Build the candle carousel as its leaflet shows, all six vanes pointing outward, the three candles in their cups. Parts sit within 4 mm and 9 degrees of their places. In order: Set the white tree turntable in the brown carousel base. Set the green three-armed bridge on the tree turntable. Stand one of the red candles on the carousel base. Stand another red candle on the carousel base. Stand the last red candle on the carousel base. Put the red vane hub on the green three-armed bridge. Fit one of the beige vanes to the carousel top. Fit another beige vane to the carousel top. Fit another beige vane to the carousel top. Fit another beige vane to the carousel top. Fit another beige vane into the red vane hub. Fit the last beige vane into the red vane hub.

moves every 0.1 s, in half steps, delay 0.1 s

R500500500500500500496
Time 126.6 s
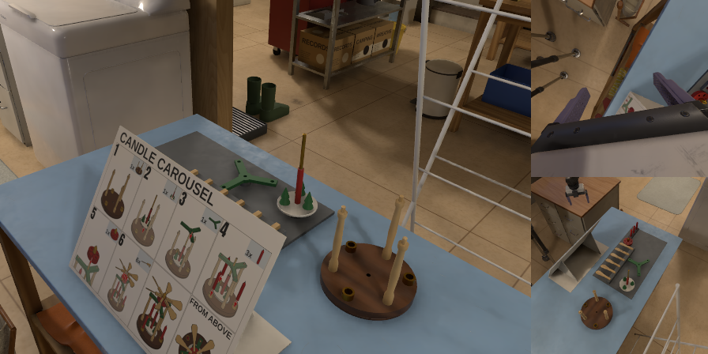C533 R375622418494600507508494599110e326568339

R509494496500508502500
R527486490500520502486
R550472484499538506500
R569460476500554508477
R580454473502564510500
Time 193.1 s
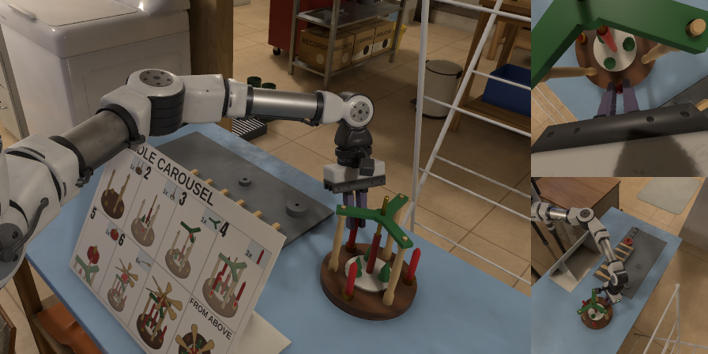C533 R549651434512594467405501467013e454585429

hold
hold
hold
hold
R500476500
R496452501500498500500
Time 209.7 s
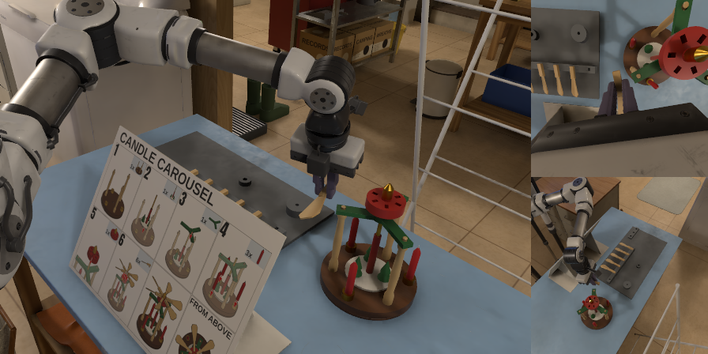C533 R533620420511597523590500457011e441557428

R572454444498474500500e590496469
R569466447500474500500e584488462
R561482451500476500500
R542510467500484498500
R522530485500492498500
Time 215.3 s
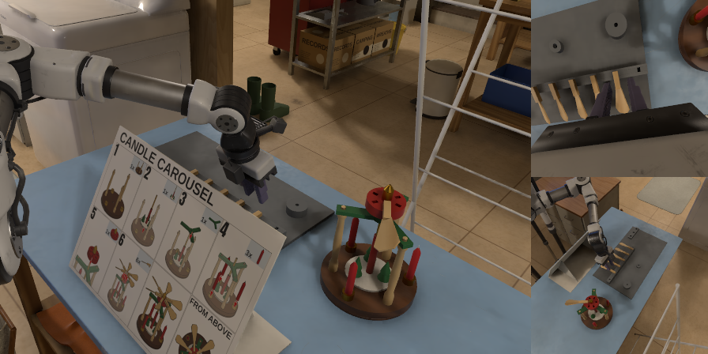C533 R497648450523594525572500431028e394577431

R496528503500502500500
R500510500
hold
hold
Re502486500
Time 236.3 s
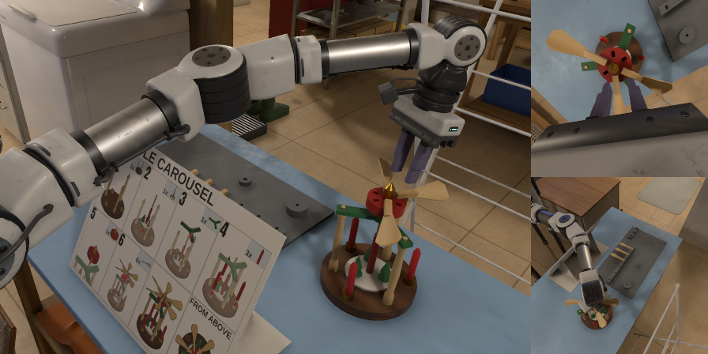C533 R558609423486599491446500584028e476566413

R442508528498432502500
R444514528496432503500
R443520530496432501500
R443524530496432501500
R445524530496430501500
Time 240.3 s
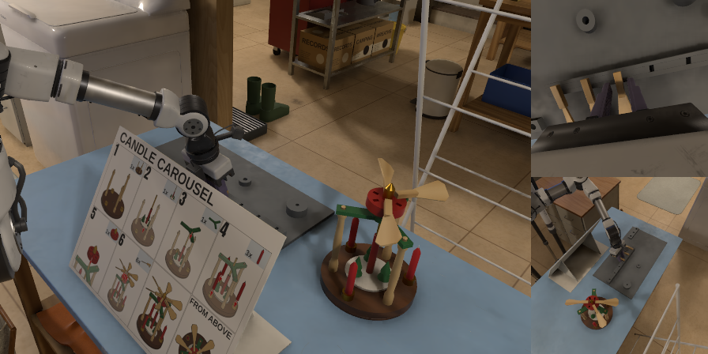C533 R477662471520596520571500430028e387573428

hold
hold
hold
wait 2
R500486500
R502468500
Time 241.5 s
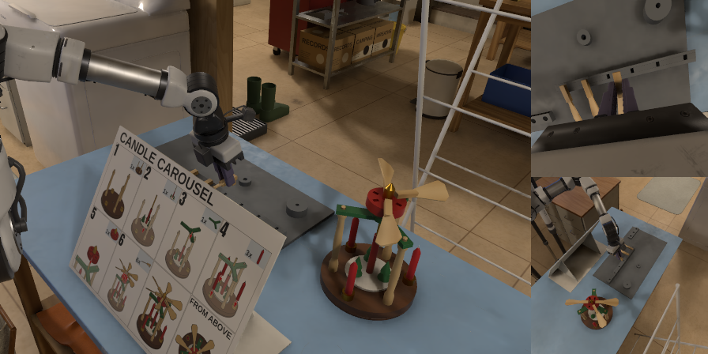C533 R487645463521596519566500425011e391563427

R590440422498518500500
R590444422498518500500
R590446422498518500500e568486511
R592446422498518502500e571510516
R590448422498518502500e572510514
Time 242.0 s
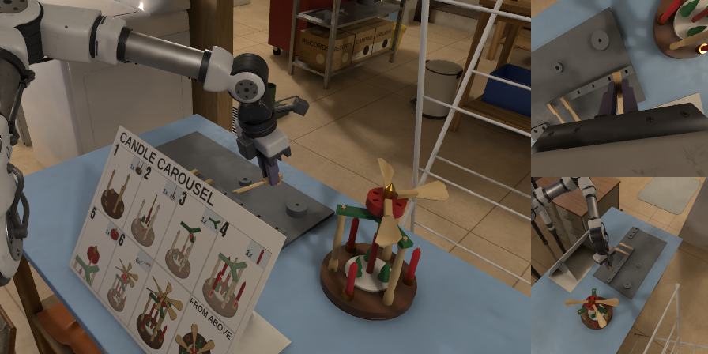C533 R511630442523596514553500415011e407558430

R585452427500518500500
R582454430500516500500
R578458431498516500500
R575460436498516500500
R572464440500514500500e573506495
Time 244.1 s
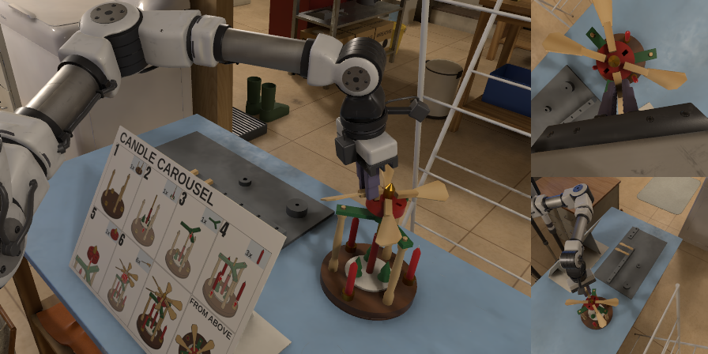C533 R546616414524597508532500405011e443560428

R500510500
R500510500
R500510498
R498510498
R498510500
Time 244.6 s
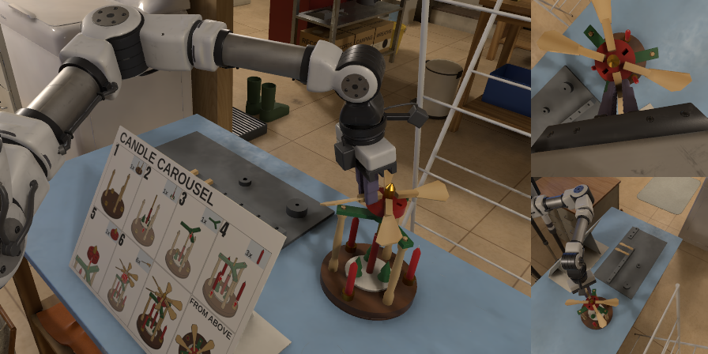C533 R546619414524597508532500405011e443561429

R498510500
R500510500
R500510500
R500500500500500500500
hold
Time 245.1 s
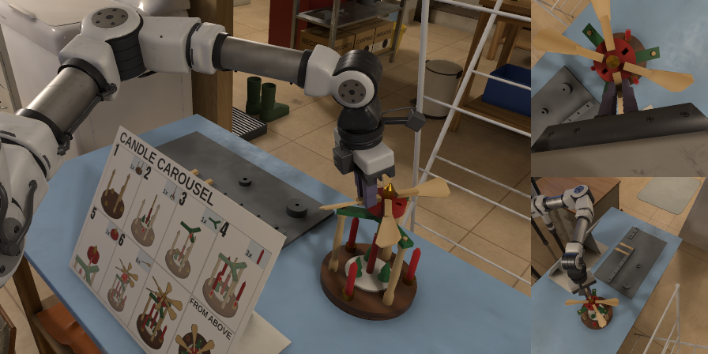C533 R546620414525596508532500405011e442562429

R500500500498500502500
hold
hold
hold
R500502500500500500517
hold
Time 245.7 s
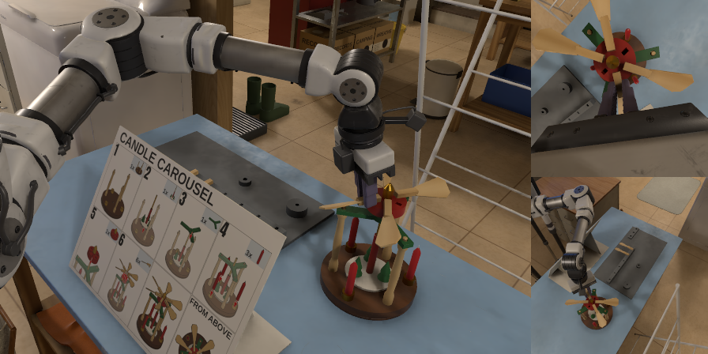C533 R546620414524597508532499405011e442561429

R500500500500500502500
hold
R500500500
hold
hold
hold
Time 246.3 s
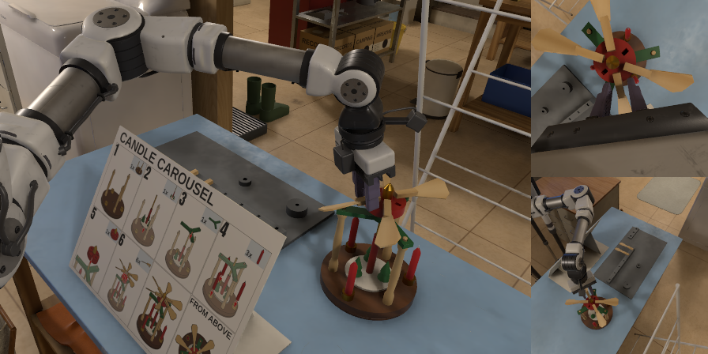C533 R545620414523597508532500405028e443561429

R498478500
R491460508500498500500
R462464532500494500500
R430484559500488500500
R411508575500484500500
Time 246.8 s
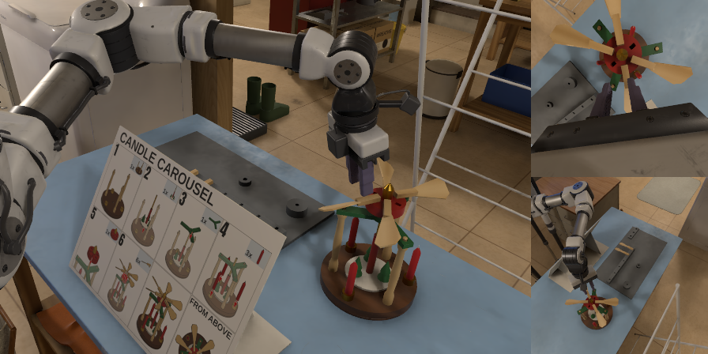C533 R540614419523597509535500406028e439559429

R410526578498484502500
R409540576498484502500
R409544576500486502500
R409546576500486502500
R411548575498484502500
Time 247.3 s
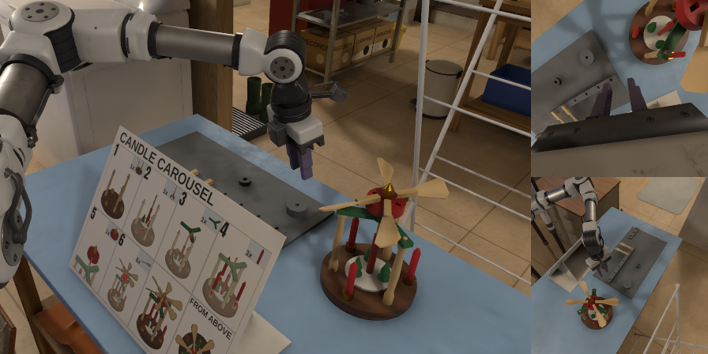C533 R514624441521597512549500413028e411562432

R413548575498484500500
R415548573500486500500
R418546568500486502500
R421546565500486502500
R425546564500486500500
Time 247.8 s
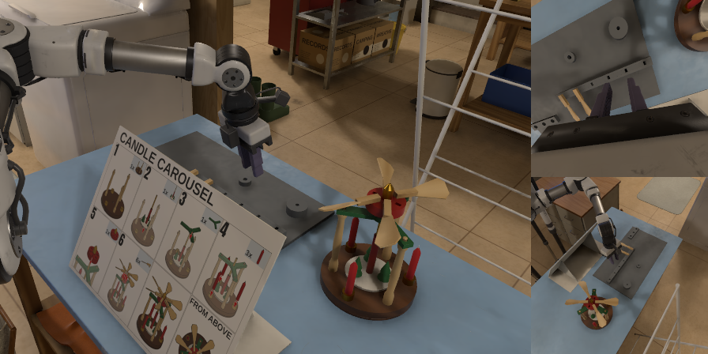C533 R492636460518597514560500420028e394569430

R427544562500488500500
R432542557500488500500
R436540554500488502500
R441540551500490502500
R444540546500492500500
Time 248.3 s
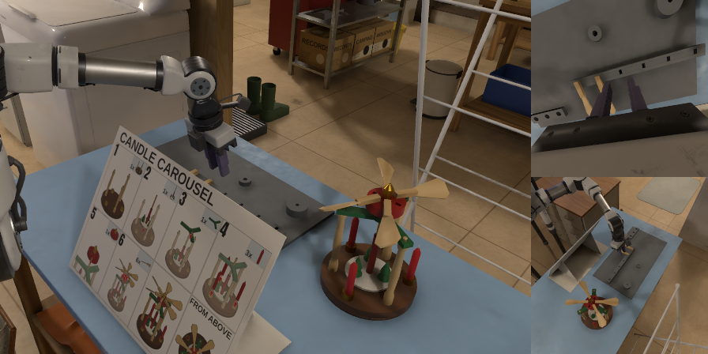C533 R475647475516598515568500427028e384575427

R456536536500492500500
R468530525
R485518515
R495506505500498500500
hold
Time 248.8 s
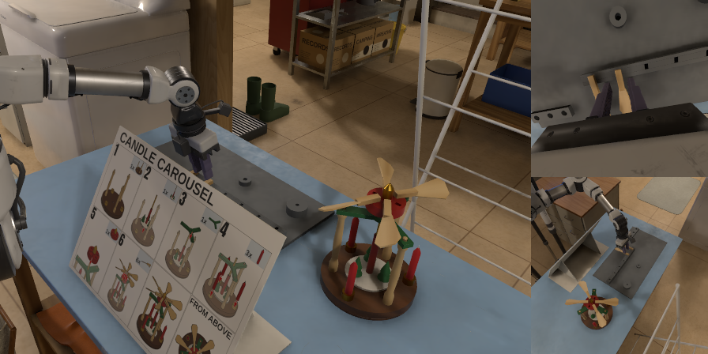C533 R468654481516598515571500430028e381579426

hold
R500518500
R500536500
R502542500
R502534500
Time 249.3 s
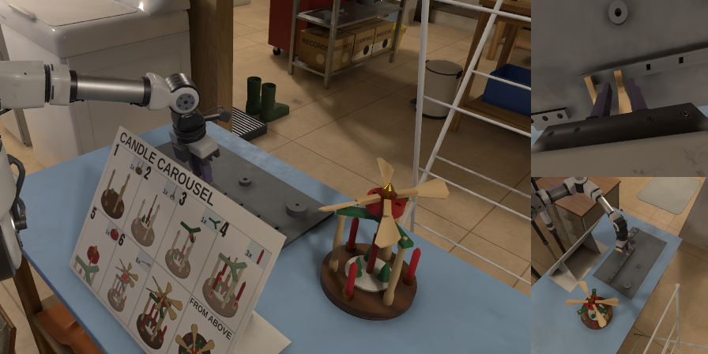C533 R468659481515598515571500430028e382582427

R500520500
hold
hold
R500500500500502500472
hold
R500500500500500500500
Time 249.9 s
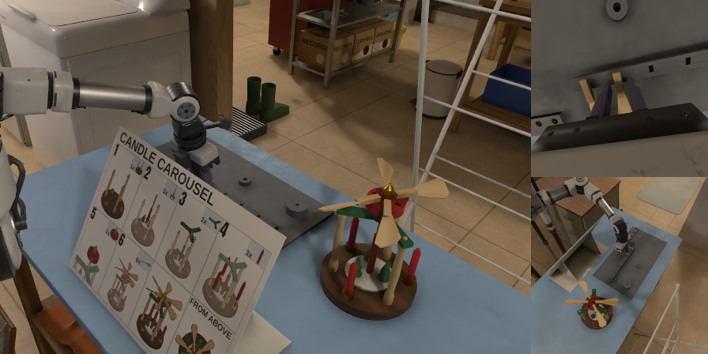C533 R468662481516598515571500429028e382583427

hold
hold
hold
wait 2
R500486500
R502468498
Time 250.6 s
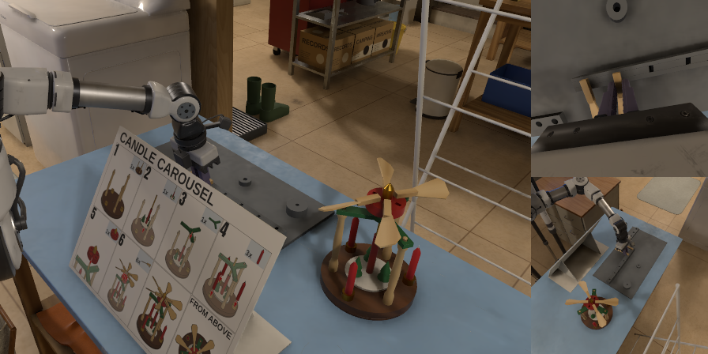C533 R468662481516598515571500430011e382583427

R509450492500504500500
R522440485500512500500
R550436467500528502500e522476508
R577438447498542502500
R591442436498550502500
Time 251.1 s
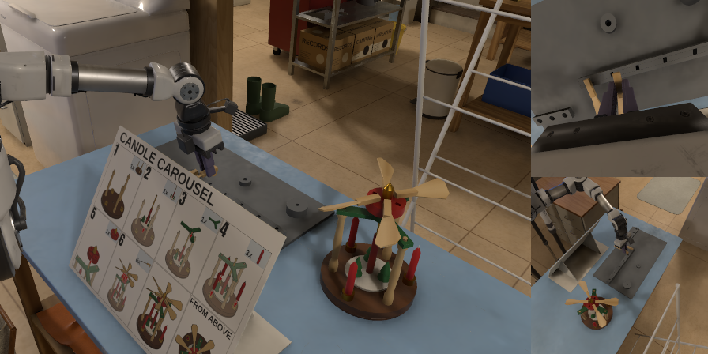C533 R475648475517598513561500420011e386576428

R595446434498552500500
R596448431500554500500
R596448431500554502500
R597450433498552502500
R597452433498552500500
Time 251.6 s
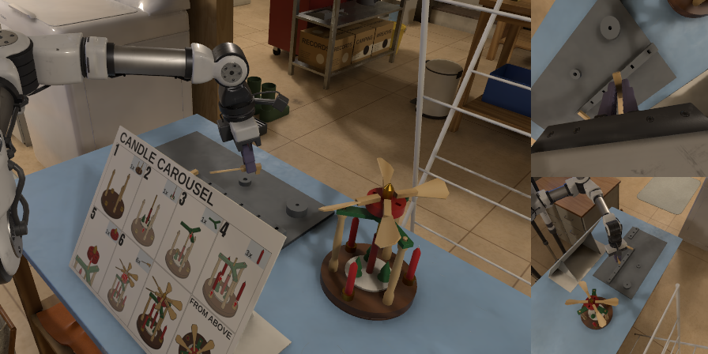C533 R497635459519598505522501402011e398572432

R593454434500552500500
R591456436500550502500
R588458439500548502500
R584460440500548500500
R578464443500544500500
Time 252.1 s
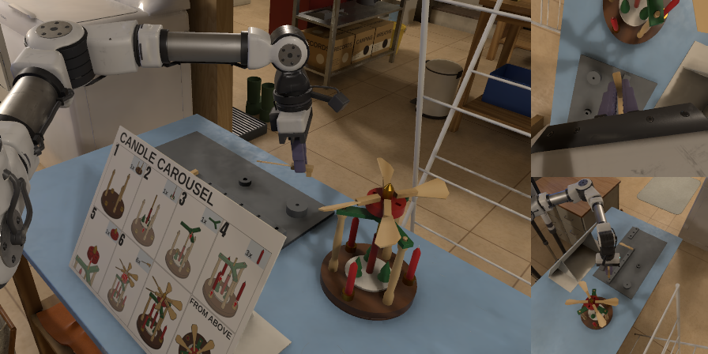C533 R524622441518598495471500404011e425568433

R575466448500542500500
R572470451500540500500
R566476454500536500500
R552492463502528500500
R534504475502520500500
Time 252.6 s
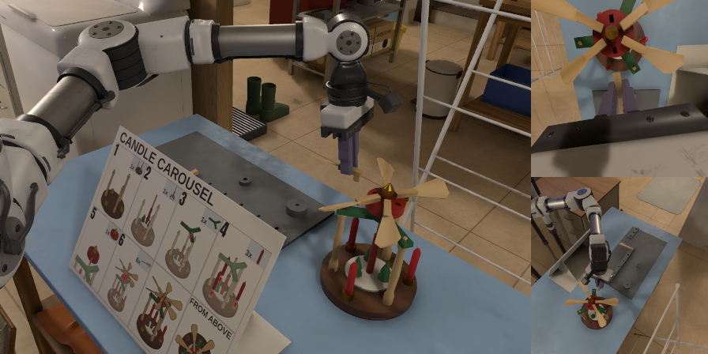C533 R541614428515598489441500419011e442567431

R516508489500510500500
hold
hold
hold
R502500500
R505504497
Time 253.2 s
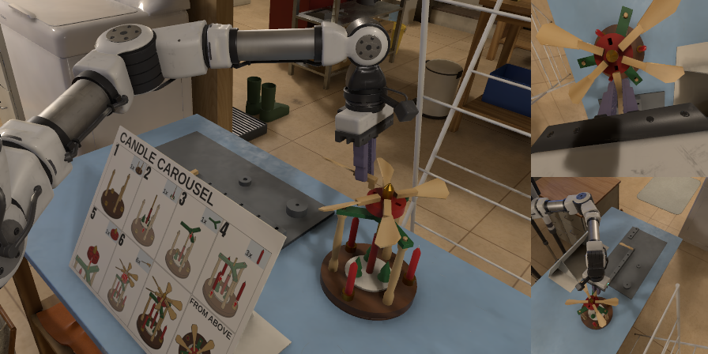C533 R545615425514598489434500425011e447567429

R509506494498500500500
R509506494
R507506494498502498500
R504508497
R500510500500500500500
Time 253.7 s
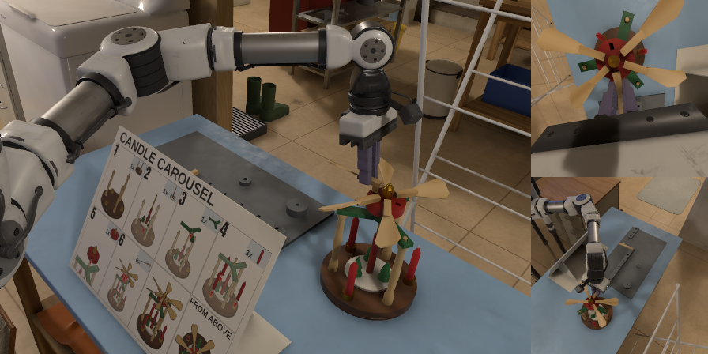C533 R547616424514598487434500425011e449568429

R498510500
R500510500
R500510502
R500510502
R500510502
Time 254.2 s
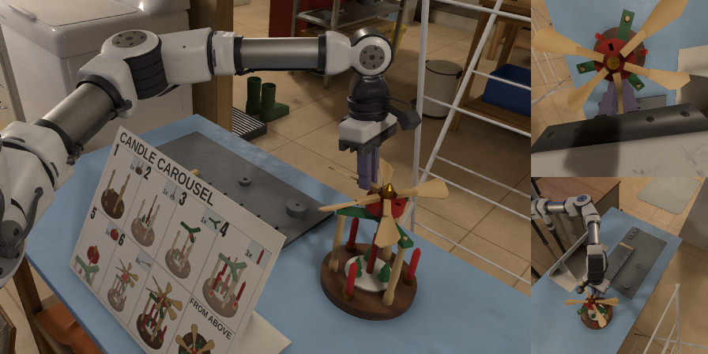C533 R547619424514598487434500425011e448570429

R500510500
R500510500
R500510500
R500500500
hold
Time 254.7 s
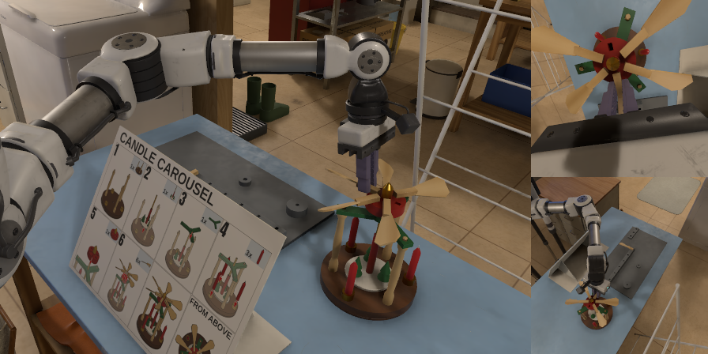C533 R547620424515598487434500425011e448571429

hold
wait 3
R500500500500500500517
hold
hold
hold
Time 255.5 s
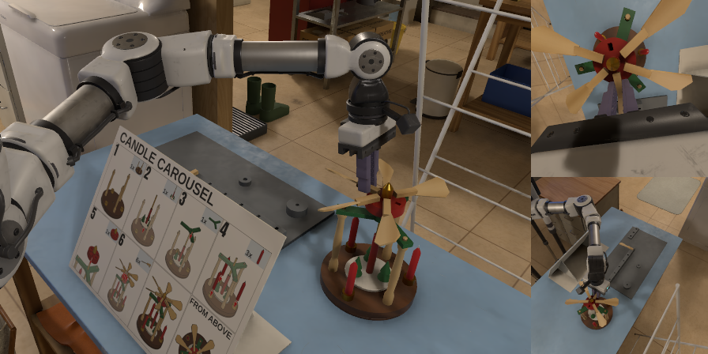C533 R547620424514598487434500425012e448570429

hold
hold
hold
hold
R498478502
R491460508500496500500
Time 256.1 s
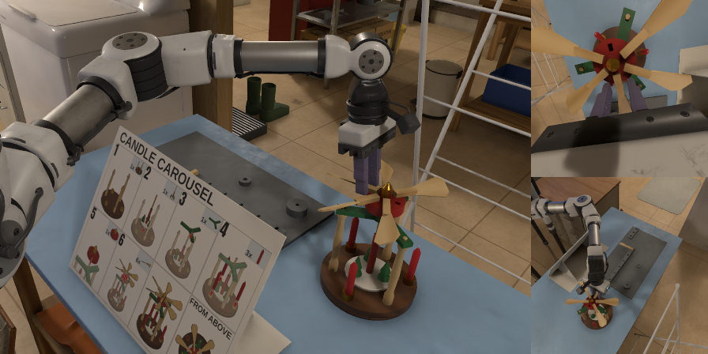C533 R547619424514598487434500425028e448570429

R461460528500480498500
R427478552497464496500
R406498568497454495500
R402516571497452495500
R402528571497452495500
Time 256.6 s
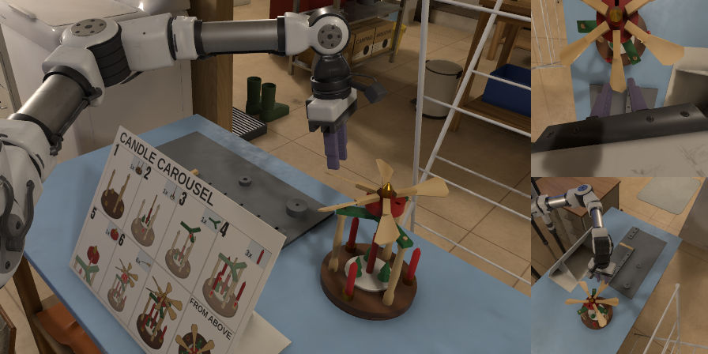C533 R529615437521597491460500408028e427567433

R402532571497452495500
R403536573499452496500
R402538571499452496500
R404538571499454496500
R406540568501454494500
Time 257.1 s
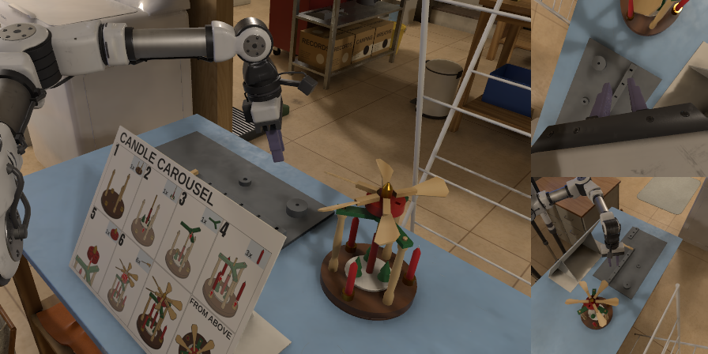C533 R506623454527596499498500400028e405570433

R410540567501456496500
R411540565501458496500
R417540562501460496500
R418538560501460496500
R422538557504462497500
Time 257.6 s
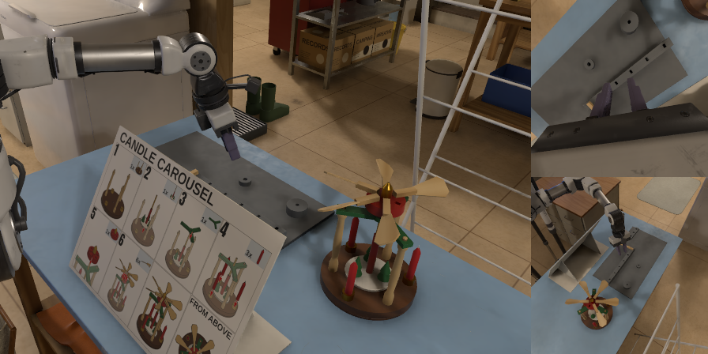C533 R481635473529595512540499408028e382575426

R425540554504464497500
R431542551502468498500
R436542548502470498500
R443544542504472497500
R450546535504476497500
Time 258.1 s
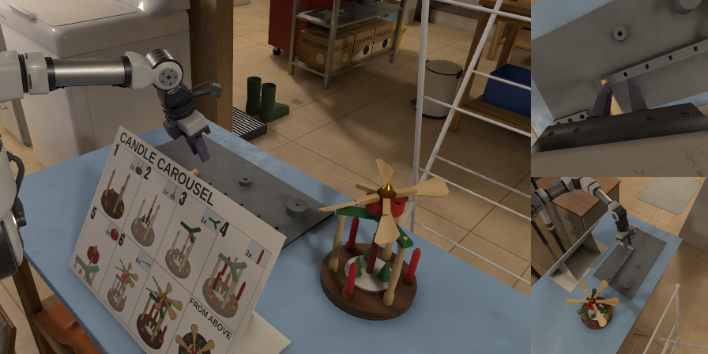C533 R464646486527594522565500424028e373580422

R464544526502482500500
R479538517502490500500
R491524508500496500500
hold
hold
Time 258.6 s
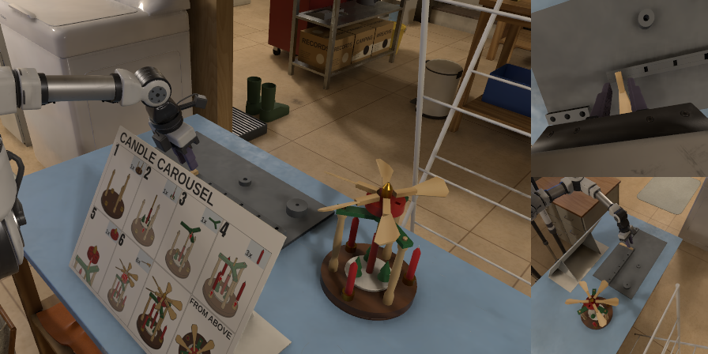C533 R458653490525593525571500430028e372584421

hold
R500518500
R500536500
R500542500
R500536500
R500522500
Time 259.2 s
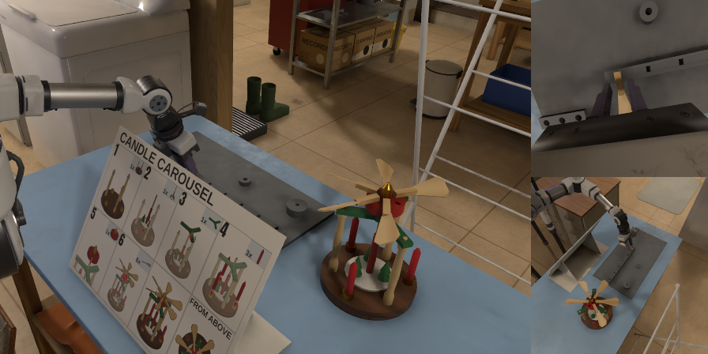C533 R458660490525594525571500430028e372587422

hold
hold
R500498500502500500472
hold
hold
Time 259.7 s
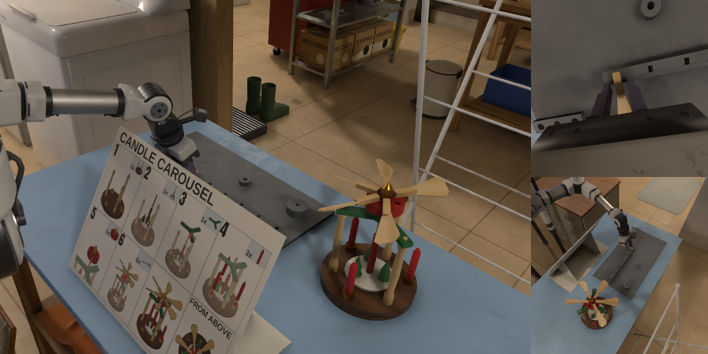C533 R458662490525593526571500430028e372588422

hold
hold
hold
hold
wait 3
R500486500
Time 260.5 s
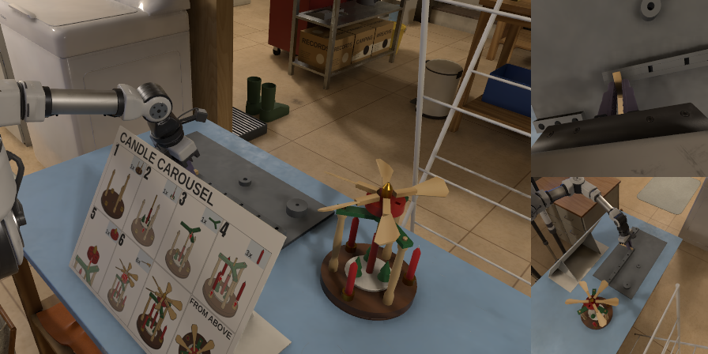C533 R458662490525593526571500430011e372588422

R500466498
R505444495500498500500
R518430486498492500500
R545424468498480500500
R569424449498470500500e534448516
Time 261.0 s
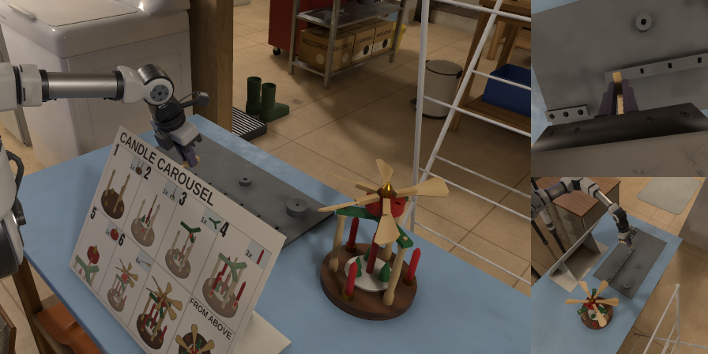C533 R462647487523593527576500435011e373579422

R583428438500464502500e551448522
R589434435500460502500e566446525
R592440432498458500500
R594442432498458500500
R594446430498458500500
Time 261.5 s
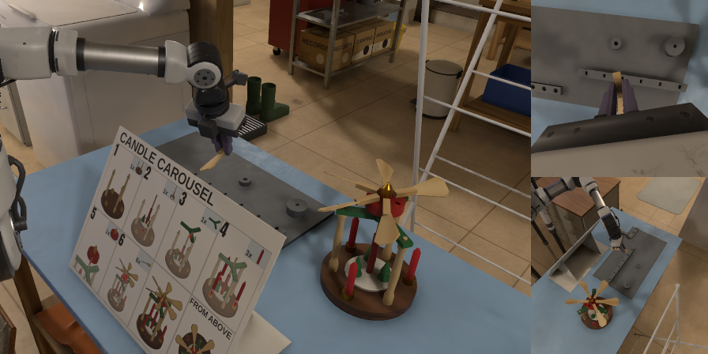C533 R483631472513594532592500462011e386568427

R594448430498458500500
R594448430500458500500
R595450427500458500500
R595452427500458500500
R593454428498458500500
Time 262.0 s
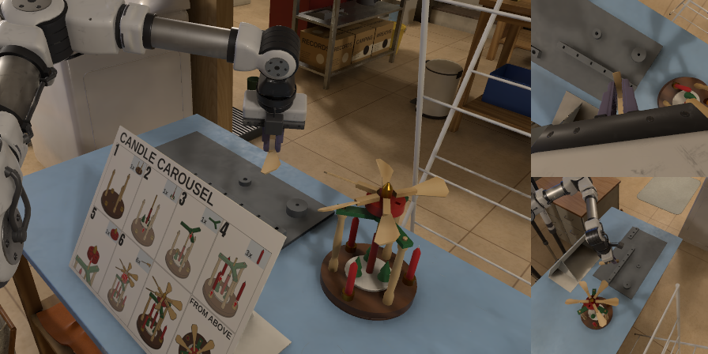C533 R510617451499594534600500503011e420555430

R592456430498458500500
R590460433500460498500
R588464433500460498500
R586468433500462498500
R584472434500464500500
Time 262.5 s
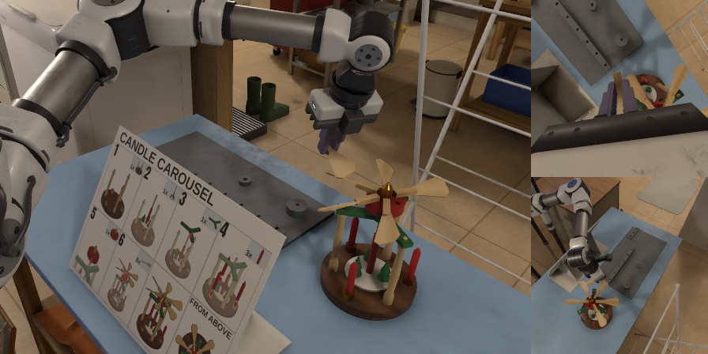C533 R534606432487595530592500539011e450551423

R581478436500464500500
R579484439500466498500
R576492442500466498500
R572502444500468498500
R567514449500472498500
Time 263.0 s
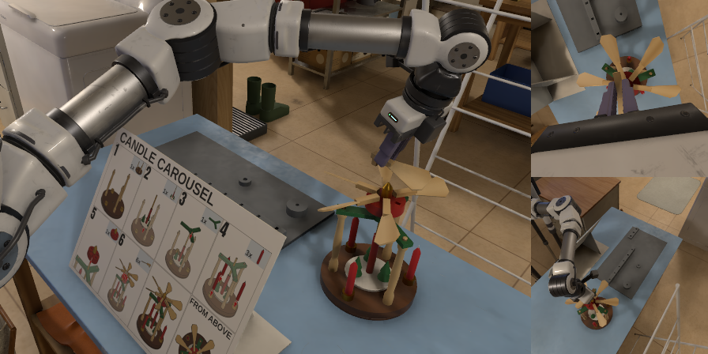C533 R552603418479595524577500564011e471553412

R555532458500478498500
R541546469500484500500
R523550483500490500500
R511546494
R502528500500498498500
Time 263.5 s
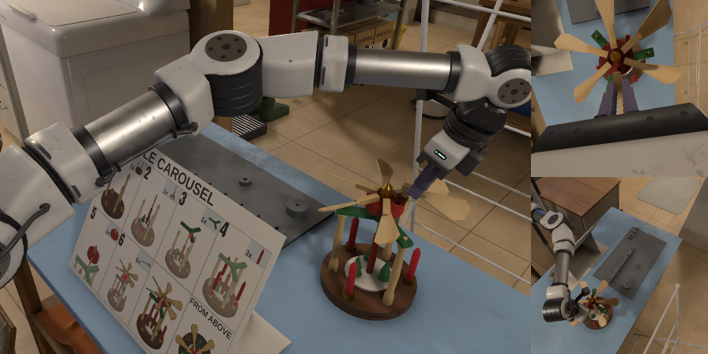C533 R563614409476595521566500575011e486561401

hold
R500500500
hold
hold
R496502503
R495502505
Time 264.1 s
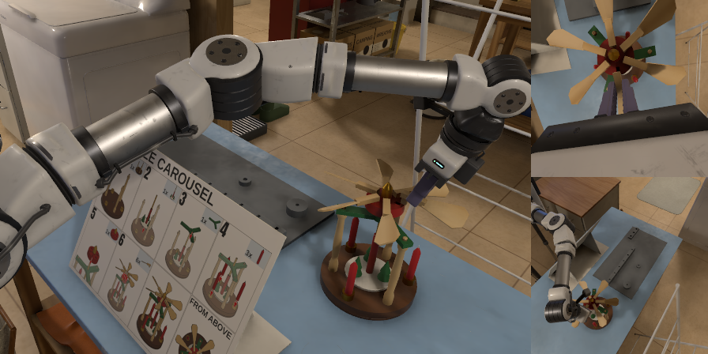C533 R563615409477595520566500575011e486562402

R493504506
R495504505500502500500
R495504505
R495504505
R495506505
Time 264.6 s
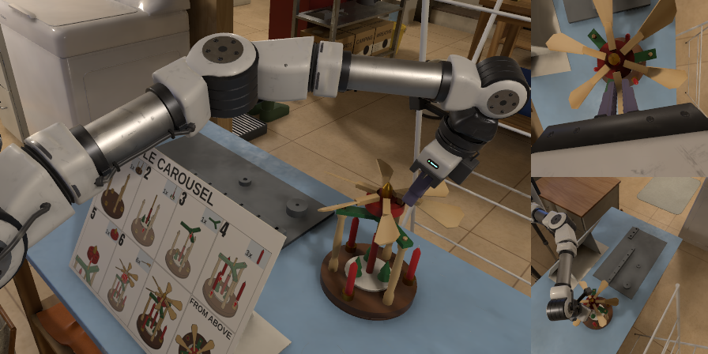C533 R562616411477595520566500575011e484562404

R498508502
R500510500
R502510498
R502510498
R502510500
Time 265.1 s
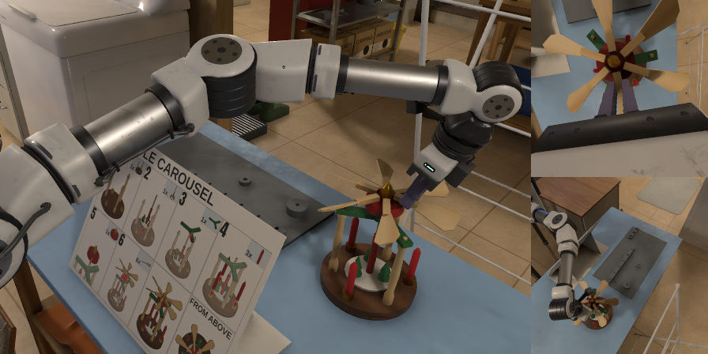C533 R561618411477595520566500575011e484563404

R502510500
R502510500
R500510500
R500510500
R500500500
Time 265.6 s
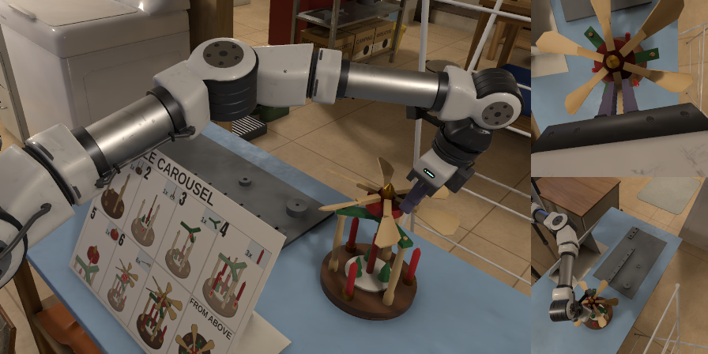C533 R561620411476595521566500575011e485564404

hold
hold
hold
hold
hold
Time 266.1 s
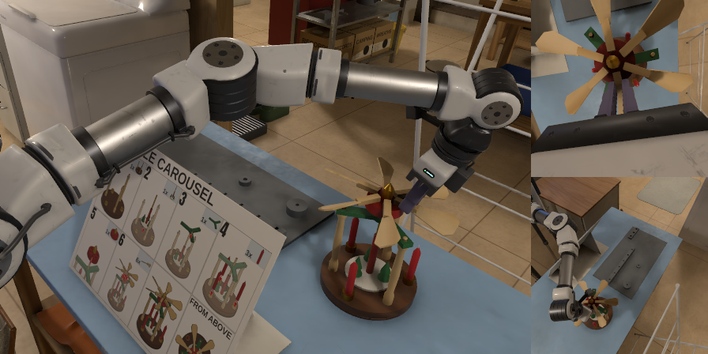C533 R561620411477595520566500575011e484564404

R500500500500500500517
hold
hold
hold
hold
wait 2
